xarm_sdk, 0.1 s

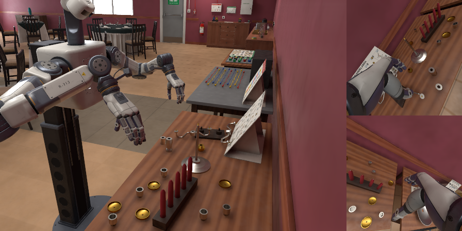R 470 -332 373, 0 0 -100, 94 -34 0, 96, tips 15 -12 123, 21 106 124, 4 106 125, -13 107 122, -28 104 102. L 418 291 271, 0 0 -100, -86 52 0, 63, tips 15 -8 124, 23 -86 125, 6 -87 125, -10 -40 66, -21 -39 59. Base. Camera 842 -1004 769, -29 87 -40, 95 32 2
right.set_servo_cartesian([470.0, -331.5, 373.4, -180.0, 0.2, 70.3])
right.set_gripper_position(850)
right.move_thumb(15.0, -12.0, 123.1)
right.move_index(21.1, 105.7, 124.2)
right.move_middle(4.0, 106.3, 125.3)
right.move_ring(-12.5, 106.8, 121.6)
right.move_little(-28.1, 104.4, 102.2)
left.set_servo_cartesian([417.9, 291.1, 271.2, 179.9, 0.1, -121.1])
left.set_gripper_position(561)
left.move_thumb(15.0, -8.2, 124.4)
left.move_index(23.5, -85.9, 125.3)
left.move_middle(5.8, -87.1, 125.4)
left.move_ring(-9.7, -40.3, 65.6)
left.move_little(-21.1, -38.7, 59.1)
base.move(0.0, 0.0, 0.0)

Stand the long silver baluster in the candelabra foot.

right.set_servo_cartesian([470.0, -331.5, 373.4, -180.0, 0.1, 70.3])
right.move_thumb(14.9, -11.9, 123.1)
right.move_index(21.1, 105.6, 124.3)
right.move_middle(3.9, 106.2, 125.3)
right.move_ring(-12.6, 106.7, 121.6)
right.move_little(-28.1, 104.3, 102.2)
left.set_servo_cartesian([420.1, 257.1, 229.3, 180.0, 0.1, -128.6])
left.set_gripper_position(570)
left.move_thumb(15.0, -7.3, 124.4)
left.move_index(23.4, -86.3, 125.3)
left.move_middle(5.8, -86.8, 125.4)
left.move_ring(-9.8, -40.5, 66.2)
left.move_little(-20.8, -38.7, 59.4)
base.move(0.0, -0.1, 0.0)
